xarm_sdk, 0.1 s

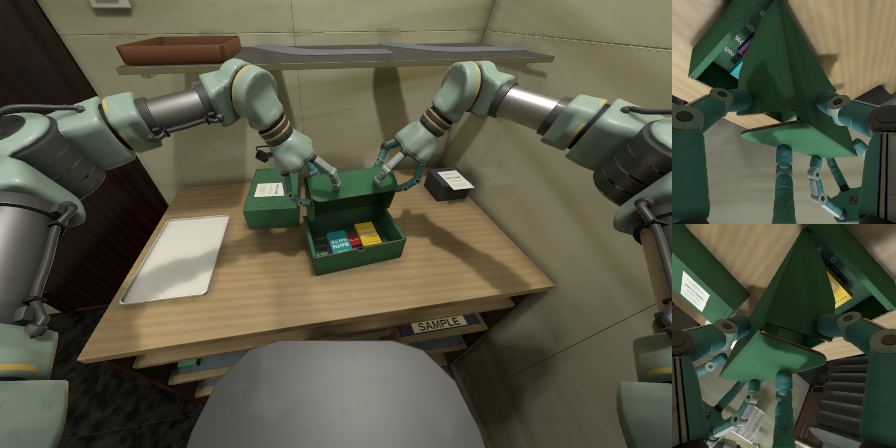R 598 -119 210, 6 51 -86, -92 -30 -24, 67, tips 0 -41 144, 36 20 144, -36 21 143. L 558 41 209, 13 -44 -89, 99 13 8, 68, tips 0 41 146, 36 -20 146, -37 -21 147. Base. Head 0 43. Camera 109 0 518, 73 0 -69, 0 -100 0
right.set_servo_cartesian([598.0, -118.7, 210.4, -164.2, 26.8, -64.7])
right.set_gripper_position(399)
right.move_thumb(0.0, -41.3, 143.6)
right.move_index(36.1, 20.3, 143.5)
right.move_middle(-35.7, 20.7, 143.3)
left.set_servo_cartesian([558.4, 40.8, 208.7, 174.8, 26.6, 95.0])
left.set_gripper_position(404)
left.move_thumb(0.0, 40.8, 146.0)
left.move_index(36.2, -20.4, 146.3)
left.move_middle(-37.4, -21.3, 147.0)
base.move(0.0, 0.0, 0.0)
head.move(0.1, 43.0)

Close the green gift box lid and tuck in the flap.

right.set_servo_cartesian([572.8, -123.8, 190.0, -164.9, 23.2, -59.6])
right.set_gripper_position(398)
right.move_thumb(0.0, -41.7, 143.2)
right.move_index(35.8, 20.5, 143.5)
right.move_middle(-35.7, 20.4, 143.3)
left.set_servo_cartesian([534.2, 31.5, 186.9, 179.1, 22.9, 89.6])
left.set_gripper_position(401)
left.move_thumb(0.0, 40.9, 146.0)
left.move_index(36.1, -20.4, 146.4)
left.move_middle(-36.0, -21.3, 146.9)
